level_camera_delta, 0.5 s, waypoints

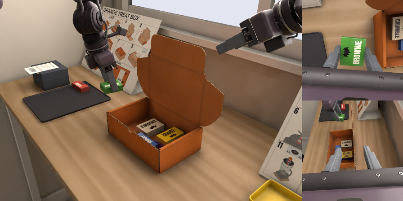R 169 165 562, -52 58 63, 77 -1 64, 46. L -127 356 786, 21 97 12, 47 1 -88, 49. Base. Camera 471, 0 47 88, 100 0 0

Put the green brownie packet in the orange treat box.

R501500499 L603509408499478500490 B500500500
